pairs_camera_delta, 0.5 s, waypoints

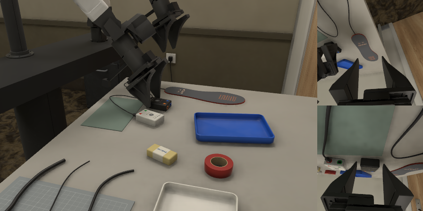R -20 -16 853, 62 78 6, 41 -40 82, 62. L 31 -195 969, 42 90 8, 58 -34 74, 56. Camera 1129, 0 -90 -43

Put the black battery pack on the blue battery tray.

R: rotation rx=+0.0 ry=+0.0 rz=+0.1 grip=-31 | L: position x=+0 y=+0 z=+0 rotation rx=+0.0 ry=-0.1 rz=-0.1
